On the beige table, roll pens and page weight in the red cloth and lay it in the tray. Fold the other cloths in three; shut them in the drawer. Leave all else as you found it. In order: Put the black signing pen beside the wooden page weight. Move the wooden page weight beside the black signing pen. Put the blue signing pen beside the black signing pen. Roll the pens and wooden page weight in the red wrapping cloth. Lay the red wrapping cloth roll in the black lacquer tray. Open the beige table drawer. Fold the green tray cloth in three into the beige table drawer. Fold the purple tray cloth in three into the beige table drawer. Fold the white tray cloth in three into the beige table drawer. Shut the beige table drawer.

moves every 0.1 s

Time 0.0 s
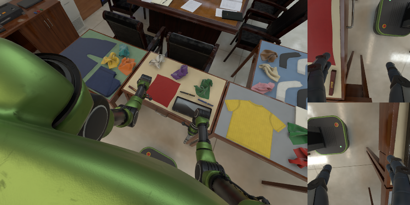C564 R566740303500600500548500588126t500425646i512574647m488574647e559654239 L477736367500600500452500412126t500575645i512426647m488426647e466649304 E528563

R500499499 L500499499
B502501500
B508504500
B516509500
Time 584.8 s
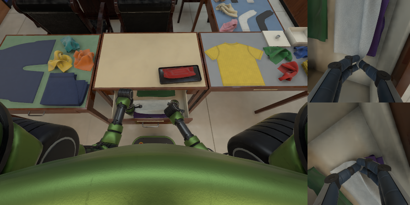C569 R535738324500600503459503409000t500496643i512503644m488508646e562653233 L460730322500598519509519402000t500505646i512494648m488496647e444655245 E500569

R500501510500493500500 L500505514
R499502512500493500500 L500506515498500500500
R500502511500495500500 L500507516
R500503511499497500500 L500508516
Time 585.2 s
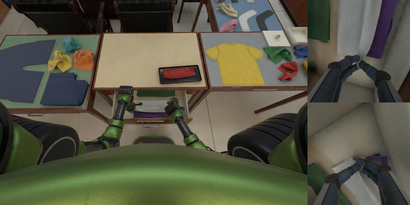C569 R535739328500600503466502406000t500496643i512503644m488508646e560654235 L460732327500599517509517402000t500504646i512494648m488496647e445655251 E500569

R500503510 L500509516499500500500
R499503511499500500500 L500510516
R500504510498500500500 L500511516499500500500
R500504511 L500511517
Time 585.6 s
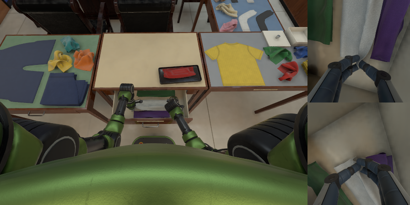C569 R535740332500600501466501406000t500496643i512503644m488508646e559654239 L460736333500599516509516402000t500504646i512494648m488496647e446654258 E500569

R500504510498500500500 L500511516499500500500
R500504510498500500500 L500511516
R500504510498500500500 L500510515499500500500
R500504510498500500500 L500511515
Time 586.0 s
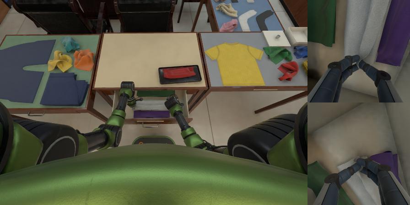C569 R535741335500600498466498406000t500496643i512503644m488508646e557655243 L460739338500599515509515401000t500504646i512494648m488496647e447653266 E500569

R500504509498500499500 L500510514499500500500
R500504509 L500509513
R500504507499500500500 L500508511
R500503507 L500507510
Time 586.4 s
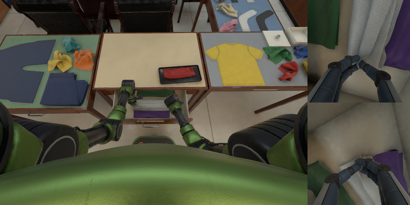C569 R535743338500600497466497406000t500496643i512503644m488508646e555655247 L460743342500599514509514401000t500504646i512494648m488496647e448651273 E500569

R500502505 L500506508
R500502504 L500504507
R500501503 L500502504
hold
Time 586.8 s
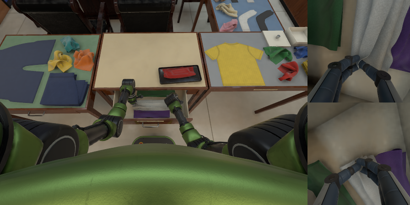C569 R535744340500600496466497406000t500496643i512503644m488508646e554655249 L460744345500599514509514401000t500504646i512494648m488496647e448650277 E500569

hold
L500500499
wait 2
R500499500 L499500502
L498500503i500513493m500511494
R500500500t500501499i500501500m500497498 L498499503t500493495i500506496m500505496
